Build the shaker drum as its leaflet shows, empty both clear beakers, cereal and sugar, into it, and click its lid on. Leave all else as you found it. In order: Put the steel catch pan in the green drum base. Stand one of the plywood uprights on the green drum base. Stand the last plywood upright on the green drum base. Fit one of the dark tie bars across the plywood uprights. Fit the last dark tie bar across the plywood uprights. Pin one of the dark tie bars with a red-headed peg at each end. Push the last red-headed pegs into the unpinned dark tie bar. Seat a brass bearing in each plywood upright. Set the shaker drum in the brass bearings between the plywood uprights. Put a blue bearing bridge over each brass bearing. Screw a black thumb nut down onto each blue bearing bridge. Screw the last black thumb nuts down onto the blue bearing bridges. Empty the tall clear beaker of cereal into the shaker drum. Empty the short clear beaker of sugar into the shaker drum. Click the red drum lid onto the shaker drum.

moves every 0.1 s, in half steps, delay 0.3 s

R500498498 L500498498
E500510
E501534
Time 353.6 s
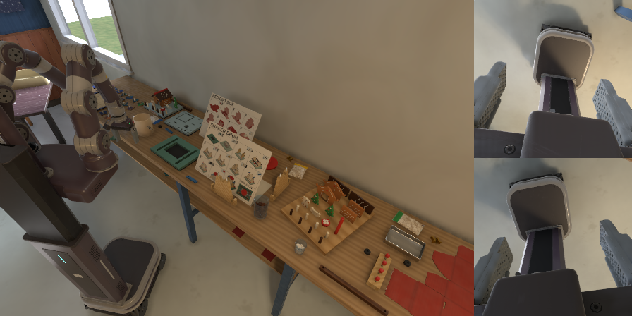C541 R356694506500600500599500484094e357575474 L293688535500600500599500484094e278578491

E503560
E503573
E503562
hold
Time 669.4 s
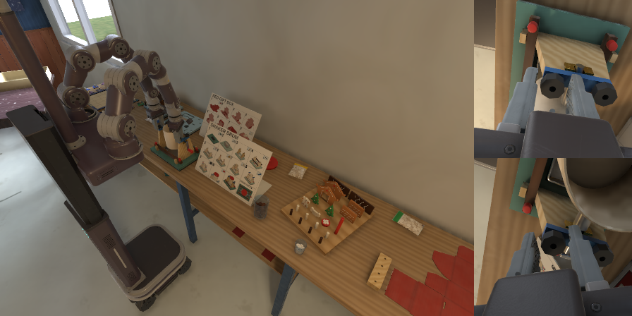C541 R419705526501600500495500600033e410587495 L384706558500600500545500589033e364585539

R499498498500392500500 L500498497500392500500
R499498498500432500500 L499498498500432500500
hold
hold
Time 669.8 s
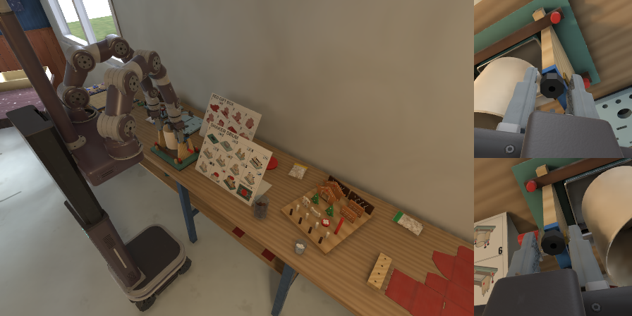C541 R419705526500600500421500561033e410587495 L384706558501600500460500592033e364585539

hold
R500500497500550500483 L500498497500550500483
R499500498500598500500 L500498497500598500500
R499500498500616500500 L500500497500616500500
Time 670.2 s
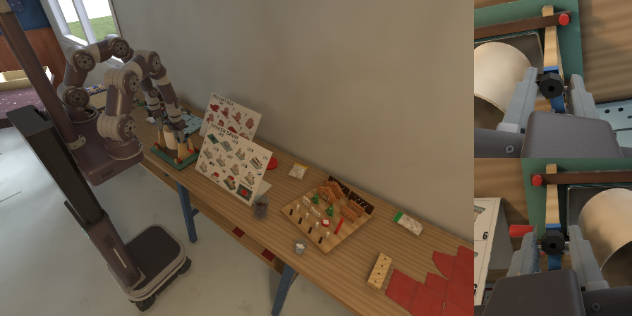C541 R419705526500600500415500553033e410587495 L383706558501600500452501588033e364585539

R499500498502618499500 L499500498500618500500
R499500498502616499493 L499500498500616500493
R499500498500616500504 L499500498499616498504
R499500498500616500500 L499500498499616498500
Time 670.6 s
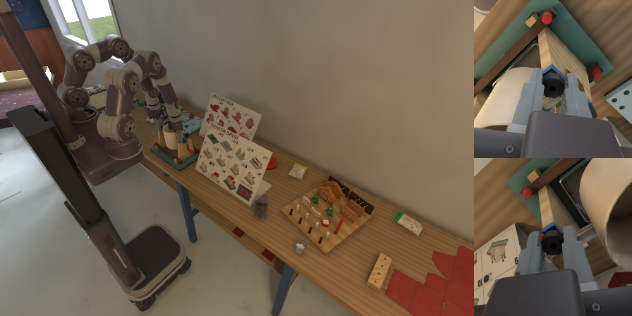C541 R419705526500600500480500598023e410587495 L384706558500600500530500595022e364585539

R500500500500618500500 L499500498500618500500
R500500500500618500500 L500500497500618500500
R502500499500618500500 L500500497500618500500
R502500499500618500500 L499500498500618500500
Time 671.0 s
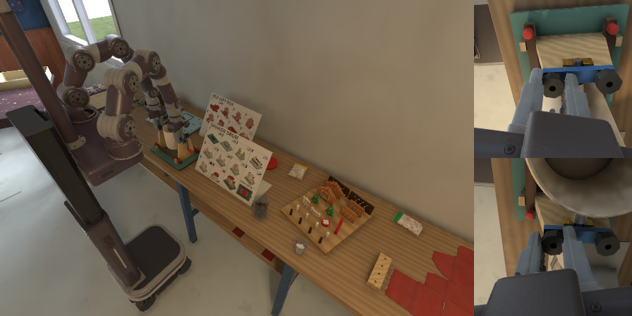C541 R419706526500600500563500578023e410587495 L383706558500600500593500538022e364585539

R500500500500610500500 L499500498499610498500
R500500500500584500500 L499500498499584498500
R500500500500554500500 L499500498500554500500
R502500499500542500500 L500500497500540500500
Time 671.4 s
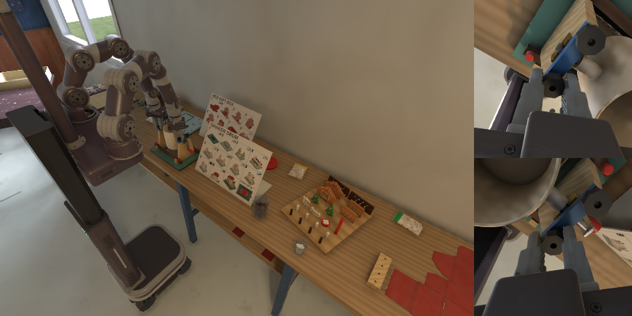C541 R419706526500600500600500502023e410587495 L384706558501600500588499453022e364585539

R502500499500538500500 L500500497500538500500
R500500500500538500500 L500500497500540500500
R500500500500544500500 L499500498500544500500
R502500499500572500500 L499500498500570500500
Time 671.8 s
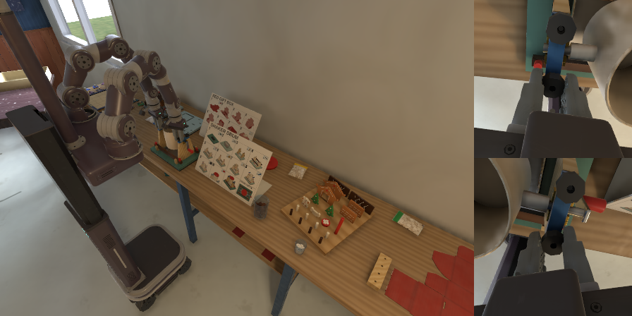C541 R419706526500600500594500466023e410587495 L384706558501600500566500425022e364585538

R502500499500600500500 L499500498500600500500
R500500500500614500500 L499500498500614500500
R499500498500616500500 L500500497500616500500
R500500497500616500500 L500500497500616500500
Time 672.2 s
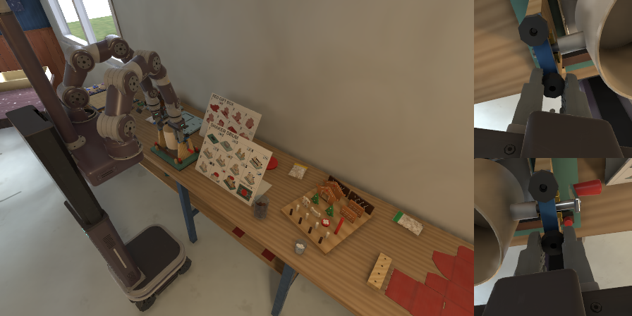C541 R420706526500600500571500430023e410587495 L383706558501600500528500404022e364585538

R500500497500616500500 L499500498500618500500
R500500497499616498500 L499500498500616500500
R499500498499612498500 L499500498500612500500
R499500498500586500500 L500500497500586500500
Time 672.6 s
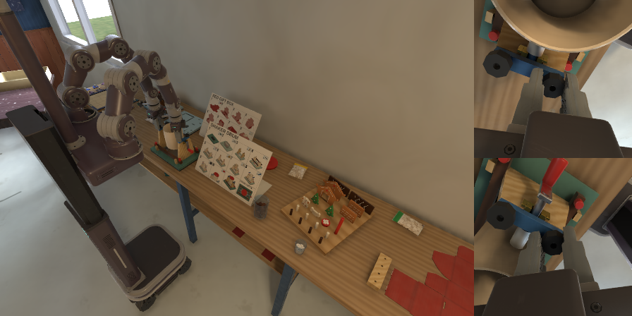C541 R420706526500600500480500402023e410587495 L384706558501600500435501424022e363585538

R500500497500554500500 L500500497500554500500
R500500497500542500500 L499500498500542500500
R500500497500538500500 L499500498500538500500
R499500498499538498500 L499500498500538500500
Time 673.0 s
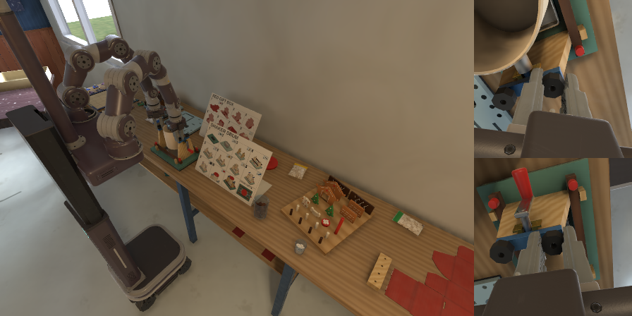C541 R419706526500600500428500431023e410587495 L384706558501600500403501474022e363585538

R499500498499544498500 L499500498500544500500
R500500497500572500500 L499500498500572500500
R500500497500592500500 L500500497500592500500
R499500498500564500500 L500500497500564500500
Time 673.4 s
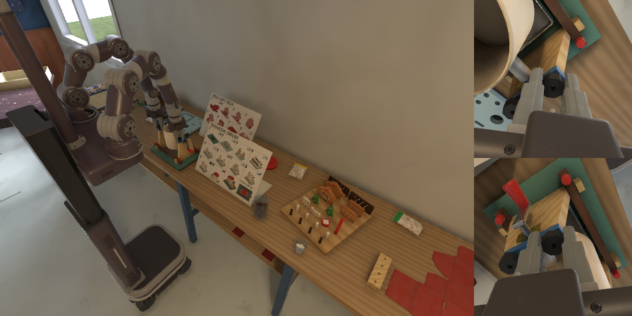C541 R419706526500600500408500460023e410587496 L384706558501600500400501509022e363585538

L499500498500524500500
R499500498500504500500
hold
hold
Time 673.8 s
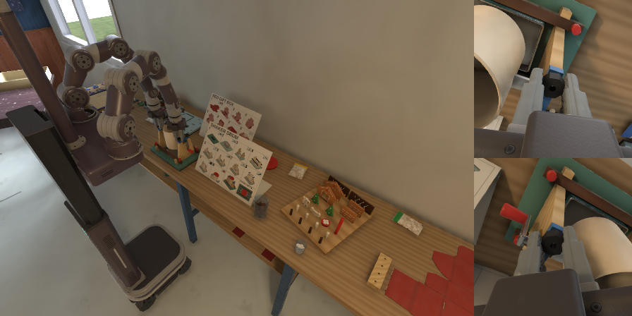C541 R419706526500600500400500503023e410587495 L384706558501600500414500552022e363585538

R500500497500450500511 L499500498500450500511
R500500497500400500500 L499500498500400500500
R500500497500382500500 L499498498500382500500
R499498498500384500500 L500498497498384501500
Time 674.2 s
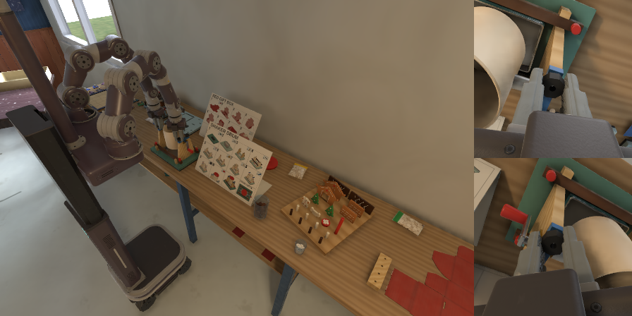C541 R419706526500600500400500500023e410587495 L384706558501600500412501548025e363585538

R499498498500384500500 L500498497498384501500
R499498498500384500500 L500498497501384502500
R500498497500384500500 L499498498501384502500
R500498497500382500500 L499498498500382500500
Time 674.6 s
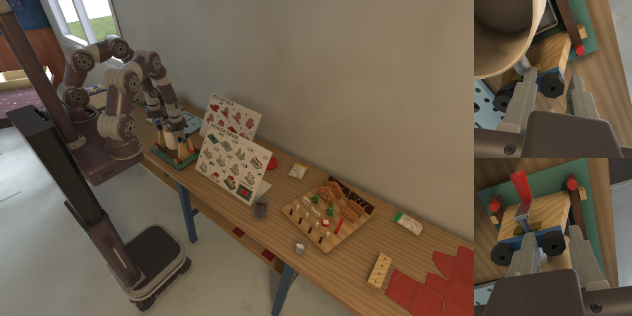C541 R420706526500600500445500416034e410587496 L384707558501600499412500453033e363585539

R500498500500382500500 L499498498500382500500
R499498498498384501500 L500498497500384500500
R499498498498384501500 L500498497498384501500
R499500498500386500500 L499498498498384501500
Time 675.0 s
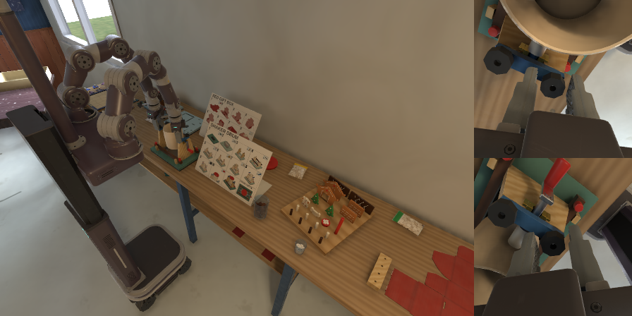C541 R420706526501600500530500405034e410587496 L383706558501600500480500402033e364585539

R499500498500382500500 L499500498500382500500
R500498497500382500500 L499500498500384500500
R500498497501384502500 L500498497500384500500
R499498498500384500500 L500498497500382500500
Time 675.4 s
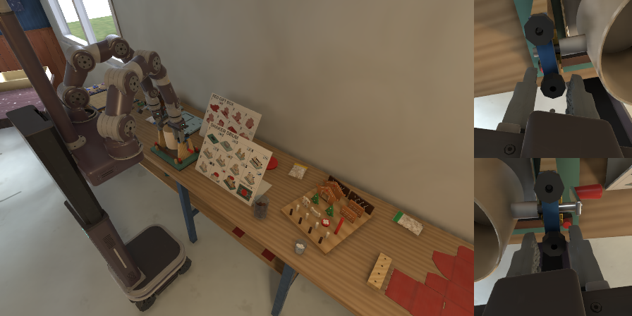C541 R420706526501600500588500453034e410587496 L384706558500600500555500417033e364585539

R497498497500382500500 L500498497500382500500
R497498497500384500500 L499498498498384501500
R499500498500382500500 L499498498498384501500
R499500498500384500500 L499498498500384500500
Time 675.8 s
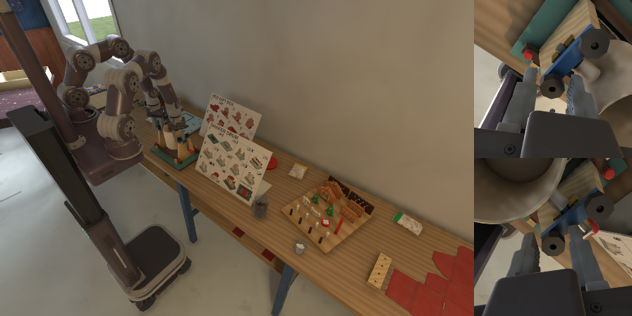C541 R419706526500600500587500548034e410587496 L384707558501600500600499500033e364585539

R500498497500382500500 L497498497501382502500
R500498497500384500500 L499498496501384502500
R500498497500382500500 L500498497500382500500
R499498496500382500500 L500498500500382500500
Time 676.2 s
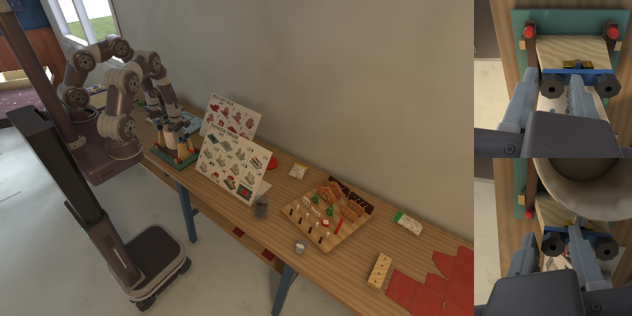C541 R419706526500600500518500598034e410587496 L383706558500600500563500578033e364585539

R499498498500384500500 L499500498500384500500
R499498498500394500500 L500498497500394500500
R500498497501434502500 L500498497500434500500
R500498497501476502500 L499498498501476502500
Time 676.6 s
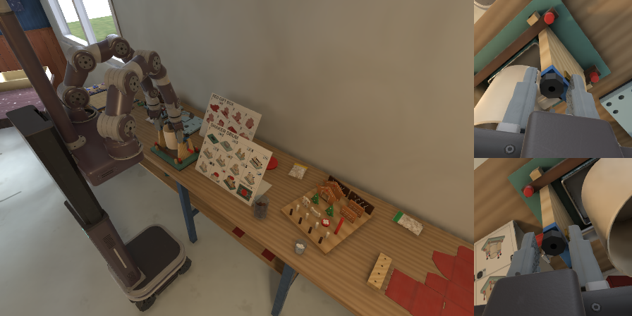C541 R419706526501600500434501575034e410587496 L383707558501600500479501598033e364585539

hold
hold
R499500498500550500483 L500498497500550500483
R499500498500600500500 L500498497499598498500
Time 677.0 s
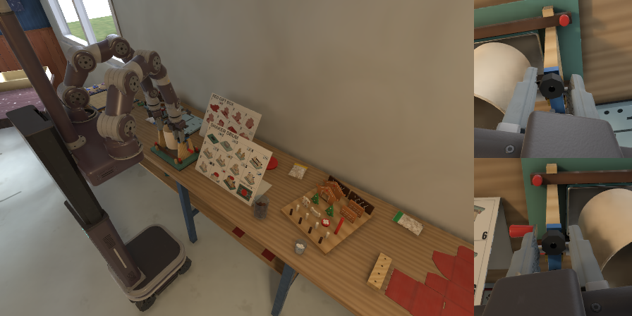C541 R420706526500600500415500552034e410587496 L383707558500600500451500587033e364585539

R499498498499614498500 L499498498500614497500
R499498498499616498500 L499498498502618499500
R499500498500618500493 L499498498500620500493
R500500497500618500504 L499498498500616500504
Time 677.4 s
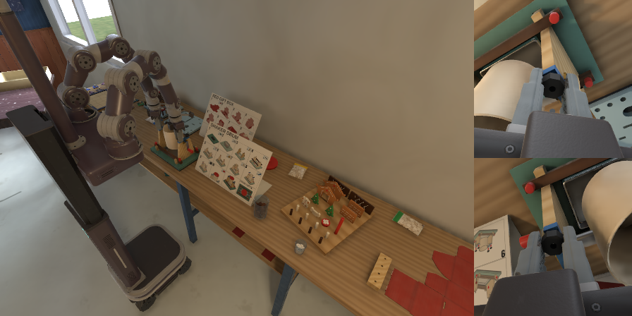C541 R419706526500600500458500591023e410587496 L384707558501600500507500600022e364585539

R499500498500618500500 L499500498502616499500
R499500498500618500500 L500500497500618500500
R499500498499618498500 L500500497500618500500
R499500498500616500500 L499500498499616498500
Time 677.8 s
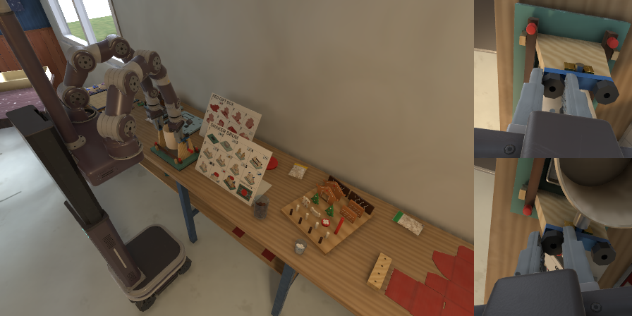C541 R419706526500600500544500590023e410587496 L383707558500600500582500558022e364585539

R502500499500618500500 L499500498499618498500
R502500499500618500500 L499500498499618498500
R502500499500616500500 L500500497500616500500
R502500499500616500500 L500500497500616500500
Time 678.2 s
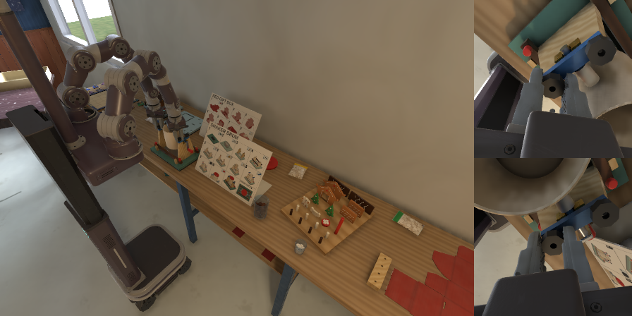C541 R419706526500600500598500522023e410587496 L383707558501600500596500472022e364585539

R502500499500616500500 L500500497500616500500
R500500500500618500500 L499500498499618498500
R500500500500616500500 L499500498499616498500
R502500499500616500500 L500500497500616500500
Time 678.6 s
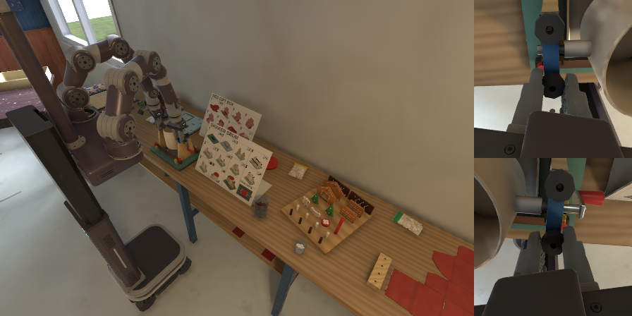C541 R420706526500600500585500448023e410587496 L384707558500600500549500413022e364585539

R500500497500616500500 L500500497500616500500
R500500497500618500500 L500500497500618500500
R500500497499618498500 L499500498500618500500
R500500497499618498500 L499500498500616500500
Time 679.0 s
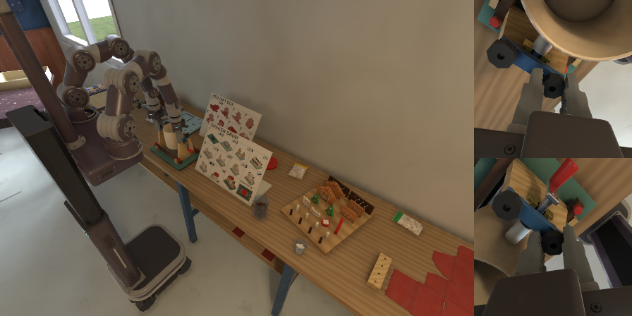C541 R420706526500600500502500400023e410587496 L384707558501600500454500411022e364585539

R500500497499616498500 L499500498500616500500
R500500497500610500500 L500500497500612500500
R500500497500584500500 L500500497500584500500
R499500498499556498500 L499500498500556500500
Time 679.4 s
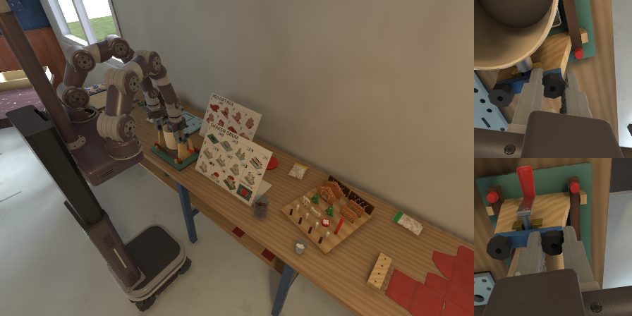C541 R420706526500600500431500427023e410587496 L384707558501600500405501469022e364585539

R499500498499542498500 L499500498500542500500
R499500498500540500500 L499500498500538500500
R500500497500540500500 L499500498500538500500
R499500496500534500500 L499500498500536500500
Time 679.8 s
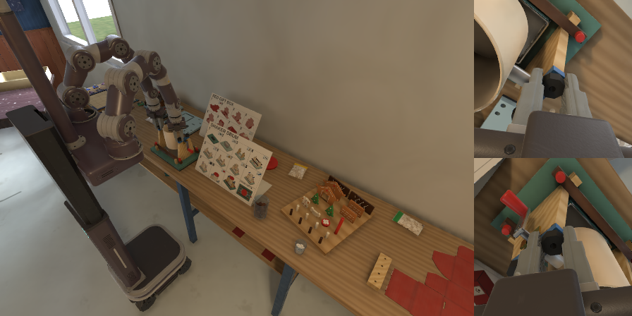C541 R419706526500600500402500479023e410587496 L384707558501600500404501530022e364585539

R499500496500520500500 L499500498500522500500
hold
hold
R499500498500452500511 L500500497498450501511
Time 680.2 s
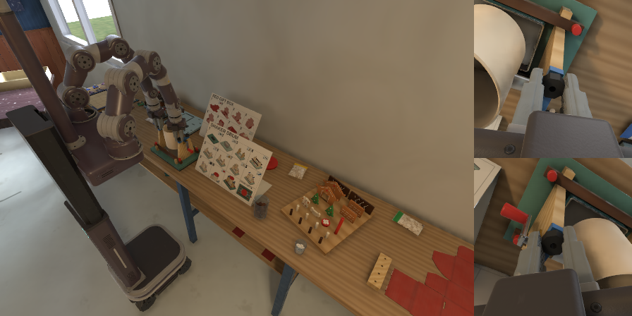C541 R420706526500600500400500504022e410587496 L384707558501600500415501552022e364585539

R499500498500402500500 L500500497498402501500
R499498498500384500500 L499498498501384502500
R500498497500382500500 L499498498501380502500
R500498497500384500500 L500498497500382500500
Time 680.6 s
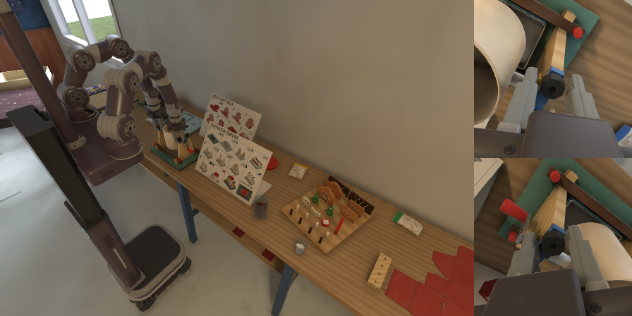C541 R419706526500600500405500469033e410587496 L384707557501600499402501519033e364585539

R500498500500382500500 L500498497500382500500
R500498500500384500500 L499498498500384500500
R499498498500384500500 L499498498498384501500
R499498498500384500500 L499498498498384501500
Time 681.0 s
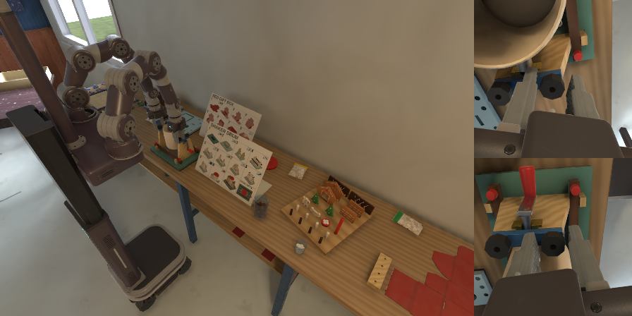C541 R420706526500600500465500406033e410587496 L384707557501600500424501435033e364585539

R499498498500382500500 L499498498500382500500
R500500497500384500500 L500498497500384500500
R500498497500382500500 L500498497500382500500
R500498497498382501500 L497500497498382501500
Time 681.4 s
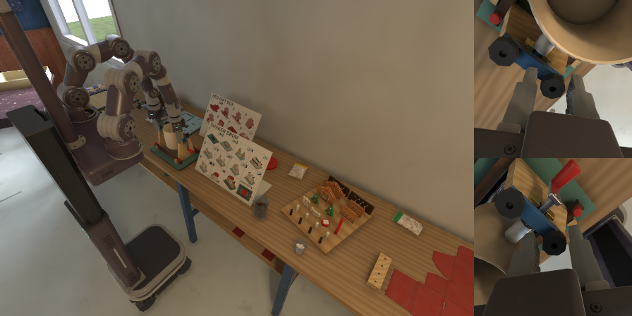C541 R420706526501600500539500408033e410587496 L384707558501600500490500400033e364585539

R499498498498384501500 L499500498498384501500
R499500498500384500500 L500498497501384502500
R499498498500384500500 L500498497501384502500
R499498498500384500500 L499498498500384500500
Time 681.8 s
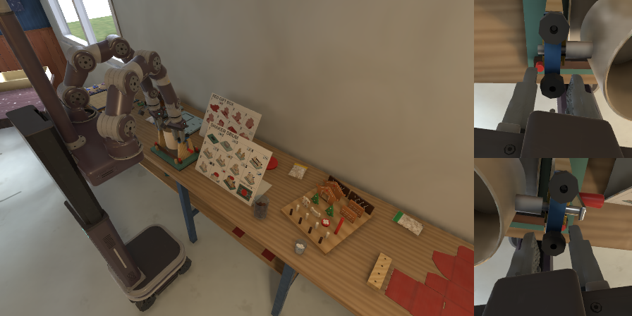C541 R420706526500600500599500484033e410587496 L383707558501600500579499438033e364585539

R499498498500382500500 L499498498500382500500
R499498498500384500500 L499498498500382500500
R499498498500384500500 L500498497500384500500
R500498497501384502500 L500498497500384500500
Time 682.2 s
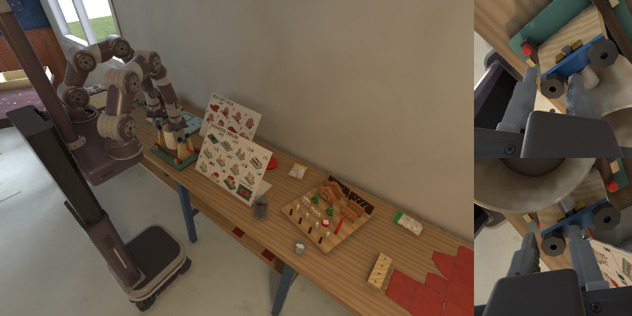C541 R419706526500600500575500566033e410587496 L383707558500600500598500522033e364585539

R499500496501384502500 L499498498500384500500
R499500496500384500500 L499498498500384500500
R499498498500384500500 L500498497500384500500
R499498498500382500500 L500500497500382500500
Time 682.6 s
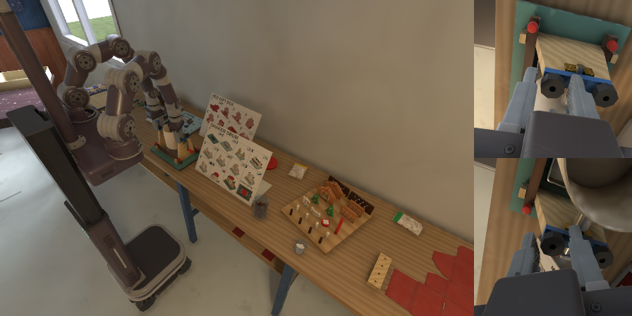C541 R419706526500600500496500600033e410587496 L384707558501600500544500590033e364585539

R500498497500390500500 L499500498501390502500
R500498497500434500500 L497498497501434502500
R499498498500478500500 L499498496500478500500
hold
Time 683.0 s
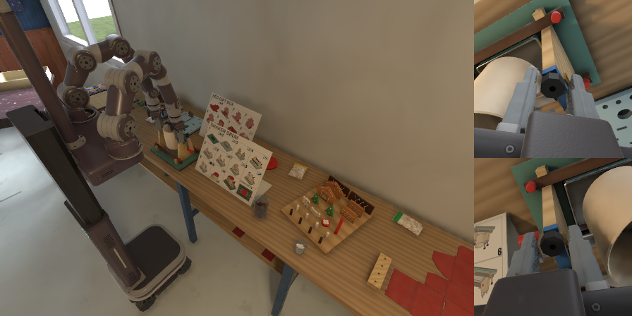C541 R419706526500600500427500569033e410587496 L384707558501600500469500595033e365585540

L499498498500500500500
hold
R500498497500508500483 L499498498500508500483
R500498497502548499500 L499498498500550500500
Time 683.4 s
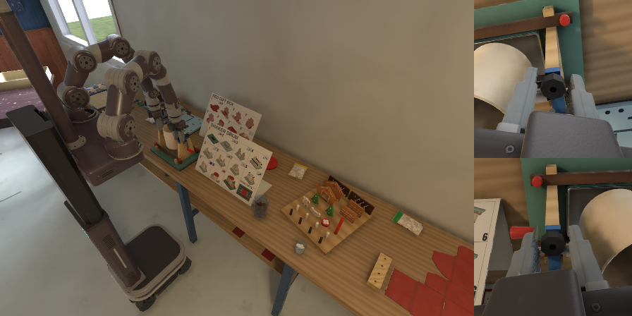C541 R419706526500600500416501554033e410587496 L384707557501600500451500587033e365585539

R499498498502594499500 L499498498500594500500
R499500498500614500500 L500498497500614500500
R499500498500616500500 L500498497500616500500
R499498498500616500500 L499498498500616500492
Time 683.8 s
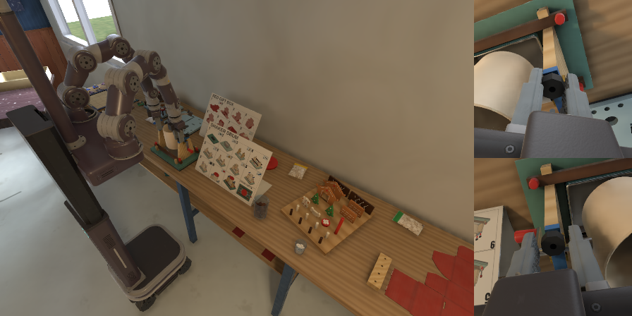C541 R419706526501600500432500573033e410587496 L383707558500600500475500597023e365585540

R499498498500618500500 L499498498499618498500
R500498497500616500500 L499498498499616498500
R500498497502616499492 L499498498500618500500
R499498498500616500500 L500498497500616500500
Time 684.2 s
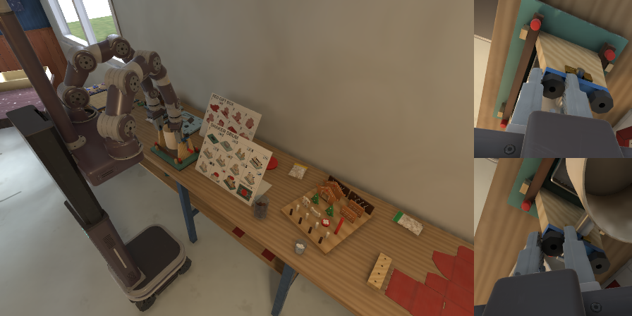C541 R419706526500600500524500597024e410587496 L384707558500600500567500574023e365585539

R499498498500616500500 L500498497500618500500
R500498497499614498500 L499498498500616500500
R500498497500618500500 L499498498499616498500
R500498497500618500500 L499498498499618498500
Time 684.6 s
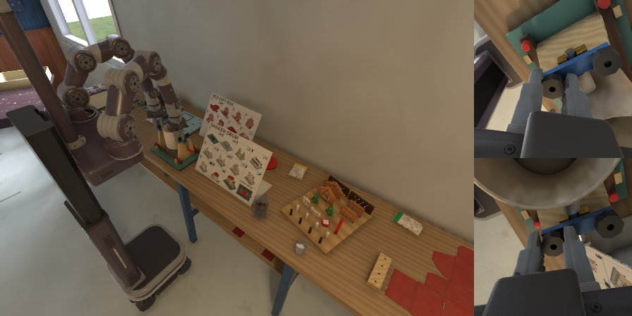C541 R419706526500600500590500544024e410587496 L384707558500600500600500494023e365585539

R500498497500616500500 L500498497502616499500
R500498497499616498500 L500498497502616499500
R500498497499612498500 L500498497500614500500
R500498497500586500500 L499498498500586500500
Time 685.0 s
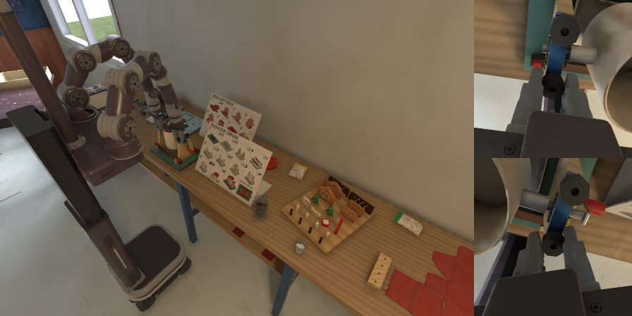C541 R420706526500600500591500458024e410587496 L383707558501600500559500419023e364585539

R500498497500556500500 L499498498500556500500
R500498497499540498500 L500498497500540500500
R499498498499538498500 L500498497500538500500
R500498497500538500500 L500498497500538500500
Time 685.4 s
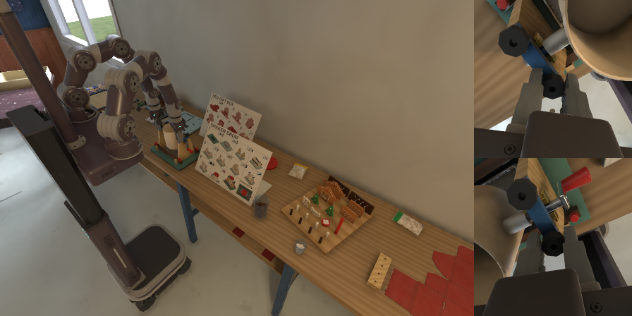C541 R420706526500600500547500412024e410587496 L383707558500600500498500400023e364585539

R500498497500544500500 L499498498500544500500
R500498497499570498500 L499500498499572498500
R500498497499600498500 L499500498499600498500
R500498497499614498500 L500500497500612500500
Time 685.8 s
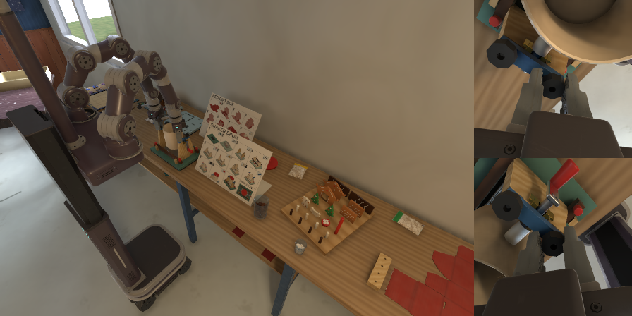C541 R420706526500600500522500402024e410587496 L384707558500600500472500404023e364585539

R500498497499618498500 L500500497500618500500
R500498497500618500500 L500500497500620500500
R499498498500610500500 L499500498500612500500
R499498498499582498500 L499500498500582500500
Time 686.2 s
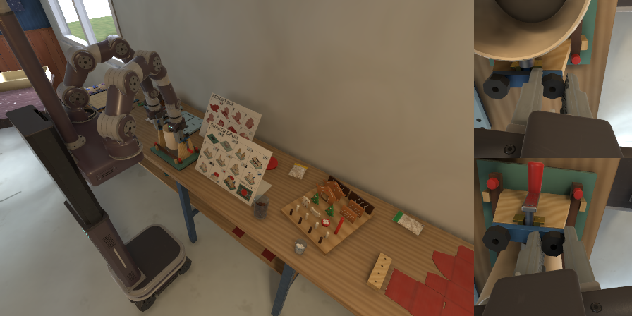C541 R420706526500600500450500414024e410587496 L384707558500600500414500449023e364585539

R499498498500554500500 L499500498500554500500
R499498498500542500500 L499500498500542500500
R500498497500540500500 L499500498500538500500
R499498498500538500500 L499500498500538500500
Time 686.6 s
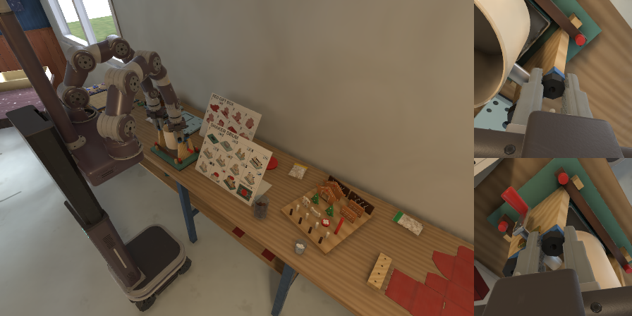C541 R420706526500600500404500471024e410587496 L384707558500600500402500522023e364585539

R499498498500536500500 L499500498500536500500
R499498498500522500500 L499500498500522500500
hold
hold
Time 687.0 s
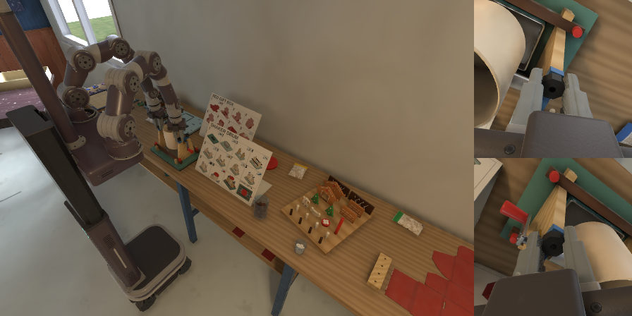C541 R420706526500600500400500500024e410587496 L384707558500600500413500549023e364585539

R500498497500452500510 L499500498500452500510
R500498497500406500509 L499500498500406500500
R499498498500388500500 L500500497500388500500
R499498498500388500500 L500500497500386500500
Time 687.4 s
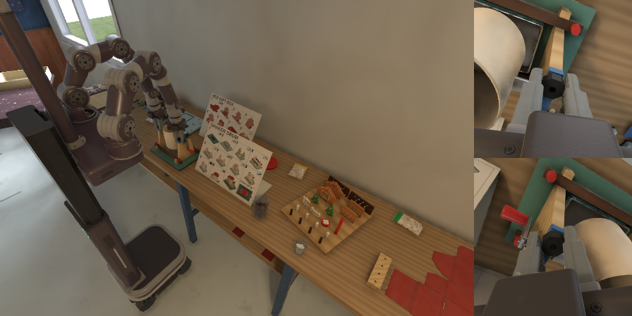C541 R420706526500600500401500489034e410587496 L383707558501600500408501540023e364585539

R499500498500388500500 L499500498500386500500
R500500497500390500500 L499498498498388501500
R500498497500388500500 L499498498498388501500
R499498498500390500500 L500498497500390500500
